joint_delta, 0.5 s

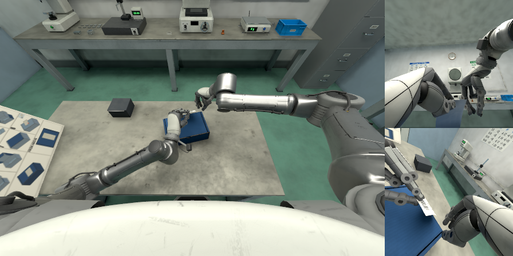R joints 59 46 -74 114 41 -56 50, 620 -51 147, 0 0 -100, 77 64 0, 11, tips 16 37 134, 26 64 136, 7 64 135, -11 43 72. L joints 14 32 -52 129 123 56 -75, 550 26 183, 80 -47 -39, -55 -30 -78, 0, tips 17 -42 133, 18 -53 135, 7 -48 68, -11 -47 60. Torso joints 790. Base. Head 0 56. Camera 126 0 676, 56 0 -83, 0 -100 0

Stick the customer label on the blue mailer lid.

R500500500500500500500501t500499500i500500500m500500500r500500500 L459484470480423490535500t499488496i502512495m500500500r500500500 B500500500
